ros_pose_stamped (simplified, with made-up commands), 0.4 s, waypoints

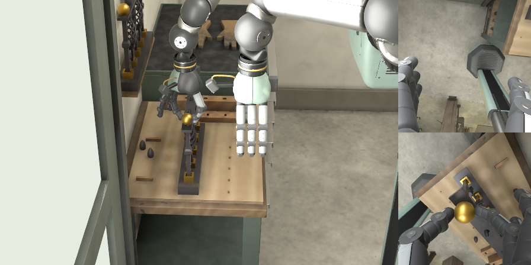R 565 8 1111, -2 2 -100, 82 -57 -3, 28, tips 0 -24 145, 23 77 145, 0 22 147, -23 78 145. L 409 338 1268, 0 0 -100, 0 -100 0, 126, tips 0 76 145, 23 -74 147, 0 -74 147, -23 -74 147. Base. Camera 479 1578 2025, 3 -85 -52, -100 -3 -1
right_pose: {position: {x: 0.5645, y: 0.0080, z: 1.1108}, orientation: {x: -0.885, y: -0.465, z: 0.004, w: 0.014}}
right_gripper: {position: 0.0282}
right_thumb: {thumb_x: 0.0000, thumb_y: -0.0237, thumb_z: 0.1447}
right_index: {index_x: 0.0230, index_y: 0.0771, index_z: 0.1449}
right_middle: {middle_x: 0.0000, middle_y: 0.0222, middle_z: 0.1466}
right_ring: {ring_x: -0.0230, ring_y: 0.0775, ring_z: 0.1450}
left_pose: {position: {x: 0.4093, y: 0.3382, z: 1.2681}, orientation: {x: -1.000, y: 0.000, z: 0.001, w: 0.001}}
left_gripper: {position: 0.1261}
left_thumb: {thumb_x: 0.0000, thumb_y: 0.0757, thumb_z: 0.1449}
left_index: {index_x: 0.0230, index_y: -0.0741, index_z: 0.1465}
left_middle: {middle_x: 0.0000, middle_y: -0.0741, middle_z: 0.1465}
left_ring: {ring_x: -0.0230, ring_y: -0.0741, ring_z: 0.1465}
base: {forward: 0.0000, left: 0.0000, turn_left: 0.000}

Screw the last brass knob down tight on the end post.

right_pose: {position: {x: 0.5641, y: 0.0080, z: 1.1112}, orientation: {x: -0.847, y: -0.531, z: -0.001, w: -0.002}}
right_gripper: {position: 0.0381}
right_thumb: {thumb_x: 0.0000, thumb_y: -0.0287, thumb_z: 0.1447}
right_index: {index_x: 0.0230, index_y: 0.0946, index_z: 0.1355}
right_middle: {middle_x: 0.0000, middle_y: 0.0272, middle_z: 0.1466}
right_ring: {ring_x: -0.0230, ring_y: 0.0979, ring_z: 0.1331}
left_pose: {position: {x: 0.4087, y: 0.3394, z: 1.2680}, orientation: {x: -1.000, y: 0.000, z: 0.001, w: 0.001}}
base: {forward: 0.0000, left: -0.0002, turn_left: -0.001}
